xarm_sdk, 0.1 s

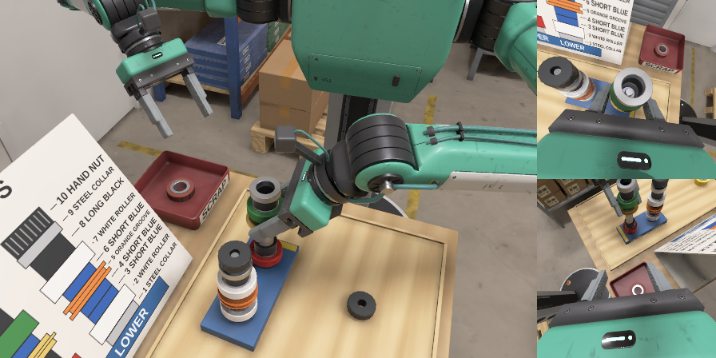R 470 -262 186, 33 59 -74, 88 -47 1, 74. L 592 -92 130, -2 -67 -74, -100 2 1, 57. Camera 1002 25 613, -70 -19 -69, -26 96 0
right.set_servo_cartesian([469.7, -262.4, 186.0, 179.0, -42.1, 62.4])
right.set_gripper_position(569)
left.set_servo_cartesian([592.4, -91.7, 130.5, 179.2, -41.9, -90.4])
left.set_gripper_position(440)

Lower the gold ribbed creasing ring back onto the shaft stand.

right.set_servo_cartesian([469.6, -262.4, 186.0, 178.9, -42.0, 62.5])
left.set_servo_cartesian([592.1, -90.7, 116.7, 179.3, -41.9, -90.4])
left.set_gripper_position(353)
